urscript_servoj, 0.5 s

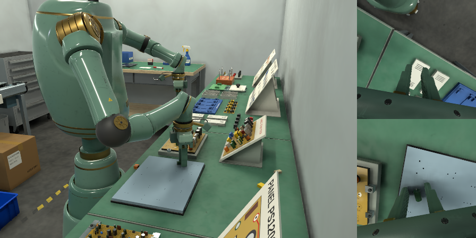R joints 26 38 -48 111 80 -118 83, 360 -204 828, 0 0 -100, 12 -99 0, 32. L joints 62 63 -82 119 95 -94 -97, 370 288 907, 0 -1 -100, 3 100 -1, 20. Torso joints 387. Base. Camera 297 -1138 1306, 5 95 -32, 100 -5 0
servoj([0.4513, 0.6552, -0.8383, 1.9384, 1.3978, -2.0521, 1.4532]) # right
rq_move(182) # right
servoj([1.0892, 1.1077, -1.4289, 2.0737, 1.6613, -1.6349, -1.6977]) # left
rq_move(209) # left
set_torso([0.387])
set_base([0.000, 0.000, 0.0000])

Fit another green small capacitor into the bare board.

servoj([0.4516, 0.6541, -0.8385, 1.9359, 1.3964, -2.0507, 1.4508]) # right
rq_move(235) # right
